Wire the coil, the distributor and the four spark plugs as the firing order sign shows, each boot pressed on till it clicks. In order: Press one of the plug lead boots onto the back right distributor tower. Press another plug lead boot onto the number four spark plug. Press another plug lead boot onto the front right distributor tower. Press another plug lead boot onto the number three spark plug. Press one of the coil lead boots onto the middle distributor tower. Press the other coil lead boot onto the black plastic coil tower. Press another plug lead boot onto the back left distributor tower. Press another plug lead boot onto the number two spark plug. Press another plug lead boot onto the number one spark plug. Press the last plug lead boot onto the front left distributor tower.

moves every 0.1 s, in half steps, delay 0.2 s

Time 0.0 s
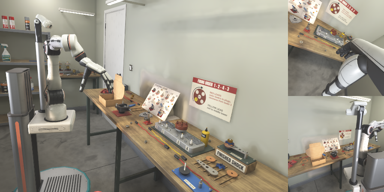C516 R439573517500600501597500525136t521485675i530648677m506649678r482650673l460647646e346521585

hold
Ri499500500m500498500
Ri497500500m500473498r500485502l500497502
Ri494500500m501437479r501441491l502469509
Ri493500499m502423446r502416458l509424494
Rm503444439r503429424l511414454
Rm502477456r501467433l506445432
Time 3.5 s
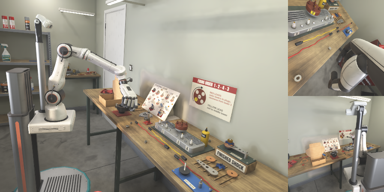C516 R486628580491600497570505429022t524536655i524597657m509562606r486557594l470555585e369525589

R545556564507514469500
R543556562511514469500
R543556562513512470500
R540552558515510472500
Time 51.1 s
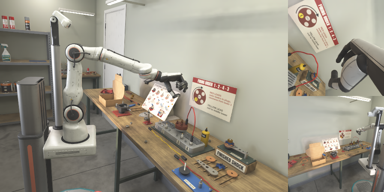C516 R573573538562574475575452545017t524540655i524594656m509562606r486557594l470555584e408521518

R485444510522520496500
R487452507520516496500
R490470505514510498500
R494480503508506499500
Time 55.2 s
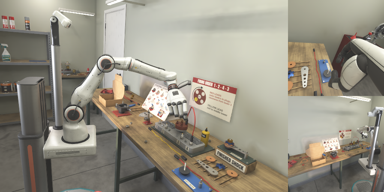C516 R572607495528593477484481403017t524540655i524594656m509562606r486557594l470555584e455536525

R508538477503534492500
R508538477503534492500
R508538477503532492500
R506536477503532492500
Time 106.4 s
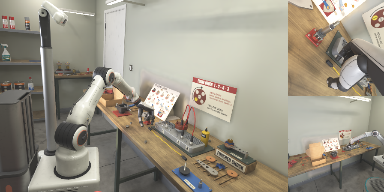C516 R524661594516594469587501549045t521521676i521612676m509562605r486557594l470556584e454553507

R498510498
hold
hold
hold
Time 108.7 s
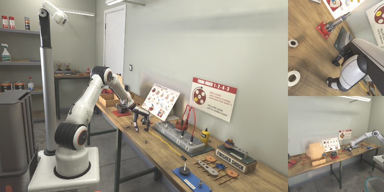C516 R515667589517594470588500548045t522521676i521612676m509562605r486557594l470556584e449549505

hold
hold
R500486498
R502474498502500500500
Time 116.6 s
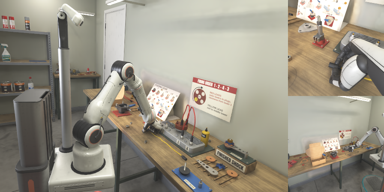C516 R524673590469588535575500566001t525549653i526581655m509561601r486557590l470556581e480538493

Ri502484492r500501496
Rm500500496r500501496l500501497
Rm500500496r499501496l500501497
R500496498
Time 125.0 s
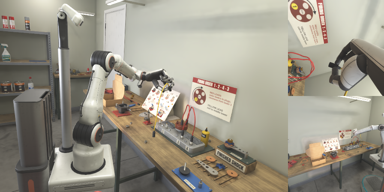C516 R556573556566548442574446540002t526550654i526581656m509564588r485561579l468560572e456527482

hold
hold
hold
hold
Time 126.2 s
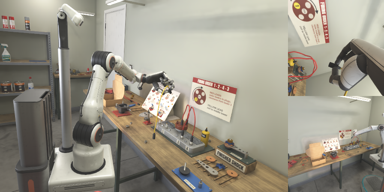C516 R557579555566548442574446540002t526550654i526581656m509564588r485561579l468560572e456527484

R512572503491500509500t502516493i503484491
R513574507487500513500t502518492i503482490
R516570514486500518500t502516493i503484491
R520566520484500520500t502517492i504482490
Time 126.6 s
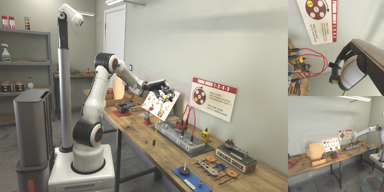C516 R560595556563548439578454543002t526550654i526581657m509564588r485561579l468560572e460531490

R529562527482500522500
R542558532482500522500
R554552534484498522500i497482489
R564548537484498520500
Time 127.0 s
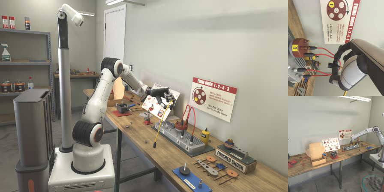C516 R566609561554549431584474547001t525550654i534580657m509564588r485561579l468560572e466538501

R568542535486498518500
R568542533488498517500
R561536522492496515500
R549532509493496509500
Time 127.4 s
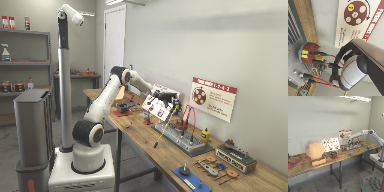C516 R580620569546547425587493549001t525550654i529581657m509564588r485561579l468560572e477552512

R536522496496496504500t504518492i501483490
R523518491498498502500
R513508489
R505504489502498500500t504516493
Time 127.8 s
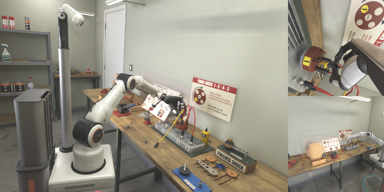C516 R589627569544547423587500549001t526550654i534580657m509564588r485561579l468560572e483559515

Rt504512495i494487492r500501499
Rt503508497i493492495m500501499l500500499
hold
Ri499492496m501500500l501500500
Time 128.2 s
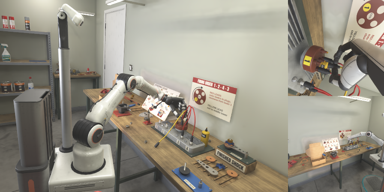C516 R590628568544547424587500550002t527549655i528581657m509564588r485561579l468560572e483558515

Rm500499501
hold
hold
hold
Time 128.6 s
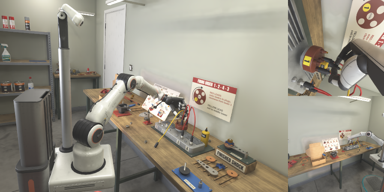C516 R590628569544547424587500550003t528548655i526581657m509564589r486562579l469560571e483558515

hold
hold
Rt499509496i501493496
R498498498498500500500t500510495i502491495r500500501l501500501
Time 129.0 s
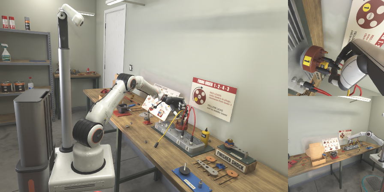C516 R590628569544547424586500550003t528548655i526581657m509564589r486562579l469560571e483558515

R498500502492500501500t500515493i502487493m500500501
R497504506484500500500i503486493
R497506508478500500500t501516493
R497506508478500500500t501515493
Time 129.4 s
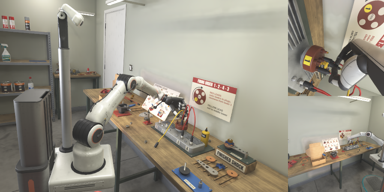C516 R590628569544543421587503550002t527549654i526581657m509564589r486561580l469560572e484561517

R496506504486500502500
R498508498
R500508496
R500512496i502485492m500500499r500500499
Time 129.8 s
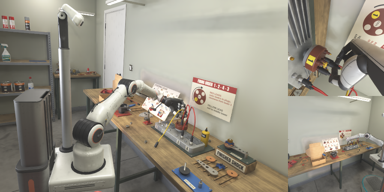C516 R589629571544534417586510549002t527550654i527582657m509564590r486561580l469560572e485567520

R498514498
R498512498
R498506498
R500502496
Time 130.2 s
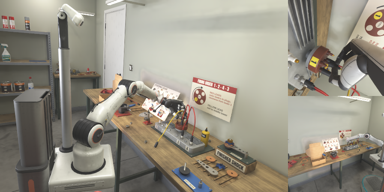C516 R589632571544534417586510549002t527550654i526581657m509564589r486561579l469560572e485569521

Rt501518492i503482490
Rt502521490i504479488
Rt502524488i505476486
Rt503527486i506474483
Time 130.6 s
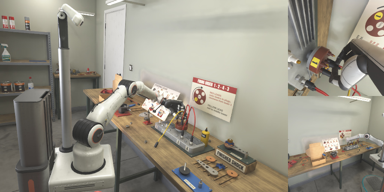C516 R589633571544534417586510549001t526550654i526581657m509564589r486561579l469560572e485569521

Rt504529484i506471481
Rt504530483i506470480
R498502496
R498508496
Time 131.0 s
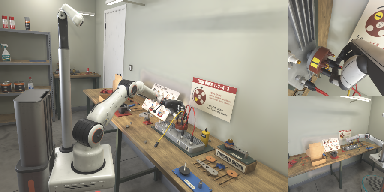C516 R589633571544534417586510549001t526551654i526581657m509564589r486561579l469560572e485569521

R498516496
R495524494
R495526492
R493530491
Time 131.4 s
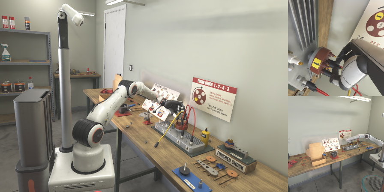C516 R589634571544534417586509549000t525551653i526581657m509564589r486561579l469560572e485569521

R493532491
R495528490
hold
hold
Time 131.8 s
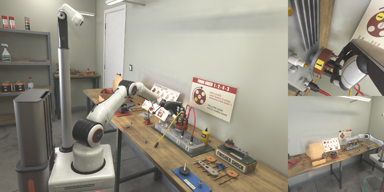C516 R589636571544535417587508549000t523551653i526582657m509564589r486561579l469560572e485569522

R495520490
R497512492
R497504494
R498498496
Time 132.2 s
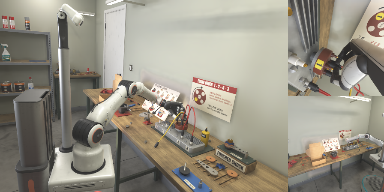C516 R589636571544535417587508549000t523551653i526581657m509564589r486561579l469560572e485569521

R498494496
R498494496
R498494496t504530483
hold
hold
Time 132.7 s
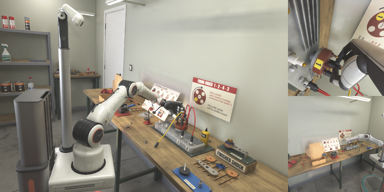C516 R589636571544534417586509549000t525551654i526581657m509564589r486561579l469560572e485569521

Rt502516492i503483491
Rt501500500i500499500
Rt500499500i500501500
Rt500499500
Rt500499499i500501499
Rt500498499i500501499
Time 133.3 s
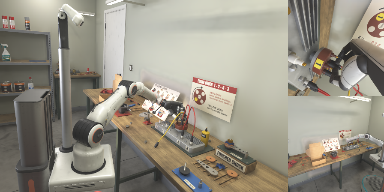C516 R589635571544534417586510549004t525549654i526584658m509564589r486561579l469560572e485569521

Rt499491500i498509499m500499506r500497504l501498504
Rt499488501i498512499m500499508r500496505l500498504
Rt499493501i498509500m500499508r500497510l501497508
Rt500499500i500502500m500500509l500499505
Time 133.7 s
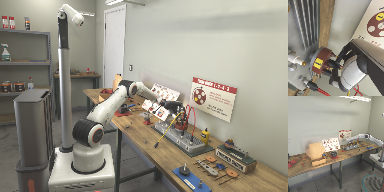C516 R589635570544534417586510549015t524541654i524592656m509563594r486559583l469558575e485569521

Rt500502500m500500508r500499505l500500505
Rm500499507r500500503l500500502
Ri500499500r500500503l501500502
Rr500500503l501500502
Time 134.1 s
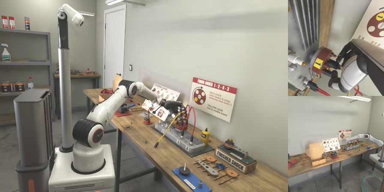C516 R589635571544534417586510549017t524540654i524594656m509562604r486557590l469557581e485569521

Rl501500502
Rl500499502
hold
R496496500l500499501
R493496507
R485490514l501500500
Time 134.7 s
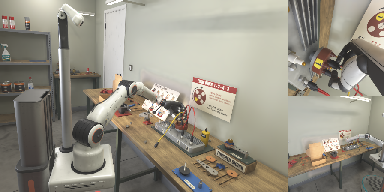C516 R589635571544534417586510549016t524540655i524594656m509561605r486557593l469556584e485569521

R475484515502498502500
R466470506504496504500
R459458492505494508500
R453452477507492511500
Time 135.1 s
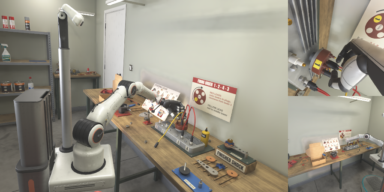C516 R585633574544536418586510550016t524540655i524594656m509561605r486557593l470556585e482567521

R447456459508492515500
R440466446508490517500
R435482443508490517500
R431490439508492517500
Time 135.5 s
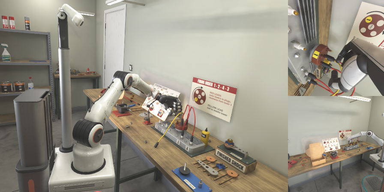C516 R575624568546543423581514557016t524540655i524594656m509561605r486557593l470556585e474547509

R429496437506492517500
R429498435506492519500
R426498434506490519500
R427500435506490519500
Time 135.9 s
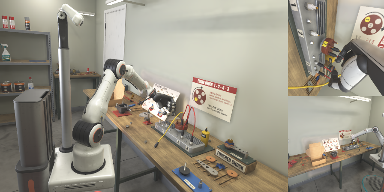C516 R560623556547553430574520565016t524540655i524594656m509561605r486557593l470556585e465532492

R431506439504492520500
R440518444504494518500
R446538451502494514500
R458558462501498508500
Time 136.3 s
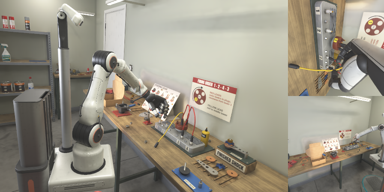C516 R544625543546562436565526572016t524540655i524594656m509561605r486557593l470556585e456524474

R469576471501500506500
R475582477
R478578478
R482560484
